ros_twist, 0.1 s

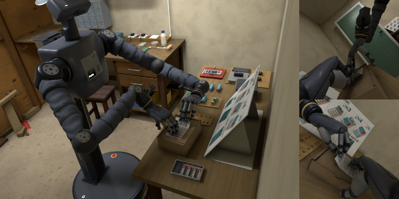R 527 -76 76, 18 -3 -98, 97 -14 18, 76, tips 15 1 124, 21 92 125, 4 92 125, -13 93 121, -27 94 107. L 579 -14 99, -9 -73 -68, 9 68 -73, 0, tips 15 -39 124, 21 -49 125, 4 -52 125, -13 -49 122, -27 -49 110. Base. Camera 877 -850 780, -40 74 -53, 91 41 -12

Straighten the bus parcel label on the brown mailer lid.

right_twist: {linear: {x: -0.003, y: 0.001, z: -0.016}, angular: {x: 0.00, y: 0.00, z: 0.00}}
right_gripper: {position: 0.076}
right_thumb: {thumb_x: 0.000, thumb_y: 0.000, thumb_z: 0.000}
right_index: {index_x: 0.000, index_y: 0.000, index_z: 0.000}
right_middle: {middle_x: 0.000, middle_y: 0.000, middle_z: 0.000}
right_ring: {ring_x: 0.000, ring_y: 0.000, ring_z: 0.000}
right_little: {little_x: 0.000, little_y: 0.000, little_z: 0.000}
left_twist: {linear: {x: -0.005, y: 0.000, z: 0.003}, angular: {x: 0.00, y: 0.00, z: 0.00}}
left_gripper: {position: 0.000}
left_thumb: {thumb_x: 0.000, thumb_y: 0.000, thumb_z: 0.000}
left_index: {index_x: 0.000, index_y: 0.000, index_z: 0.000}
left_middle: {middle_x: 0.000, middle_y: 0.000, middle_z: 0.000}
left_ring: {ring_x: 0.000, ring_y: 0.000, ring_z: 0.000}
left_little: {little_x: 0.000, little_y: 0.000, little_z: 0.000}
cmd_vel: {linear: {x: 0.000, y: 0.000}, angular: {z: 0.00}}
